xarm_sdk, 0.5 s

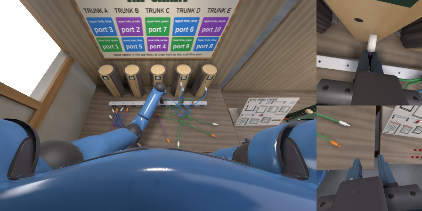R 206 -549 1093, 50 -22 -84, 20 -91 36, 36. L 613 -9 998, 47 0 -88, 0 -100 0, 8. Base. Head 0 62. Camera 90 0 1738, 47 0 -88, 0 -100 0
right.set_servo_cartesian([206.4, -549.4, 1093.3, 157.0, -24.5, 22.3])
right.set_gripper_position(321)
left.set_servo_cartesian([612.9, -9.2, 998.3, -180.0, -28.1, 0.1])
left.set_gripper_position(69)
base.move(0.0, 0.0, 0.0)
head.move(0.0, 62.0)

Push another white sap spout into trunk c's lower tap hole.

right.set_servo_cartesian([209.3, -549.4, 1092.7, 157.1, -24.3, 22.2])
left.set_servo_cartesian([607.9, -9.3, 1001.5, -180.1, -29.2, 0.3])
left.set_gripper_position(78)
base.move(1.0, 0.0, 0.0)
